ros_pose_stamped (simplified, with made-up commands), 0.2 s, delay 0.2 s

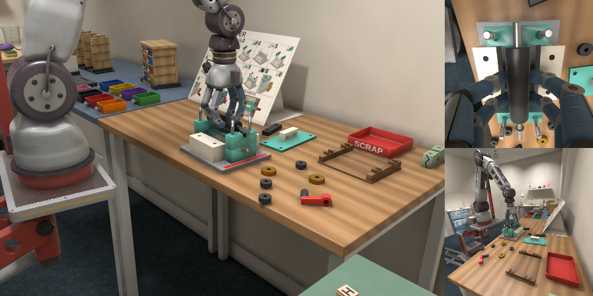R 719 -17 923, 0 1 -100, 99 13 0, 24, tips 18 -21 146, 18 20 146, -18 20 146, -18 -21 146. Base. Camera 182 -938 1279, 46 80 -38, 87 -50 0
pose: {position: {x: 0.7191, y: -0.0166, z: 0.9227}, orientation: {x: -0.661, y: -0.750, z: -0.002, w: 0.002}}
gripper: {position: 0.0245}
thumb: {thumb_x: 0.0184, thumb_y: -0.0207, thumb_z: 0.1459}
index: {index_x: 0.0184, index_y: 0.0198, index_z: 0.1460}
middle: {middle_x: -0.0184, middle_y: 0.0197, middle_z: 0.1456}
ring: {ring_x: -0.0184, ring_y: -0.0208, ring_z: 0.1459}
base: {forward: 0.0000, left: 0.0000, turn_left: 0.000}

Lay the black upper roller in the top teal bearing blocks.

pose: {position: {x: 0.7193, y: -0.0166, z: 0.9148}, orientation: {x: -0.661, y: -0.750, z: -0.003, w: 0.002}}
gripper: {position: 0.0095}
thumb: {thumb_x: 0.0184, thumb_y: 0.0137, thumb_z: 0.1272}
index: {index_x: 0.0184, index_y: -0.0251, index_z: 0.1164}
middle: {middle_x: -0.0184, middle_y: -0.0251, middle_z: 0.1170}
ring: {ring_x: -0.0184, ring_y: 0.0251, ring_z: 0.1169}
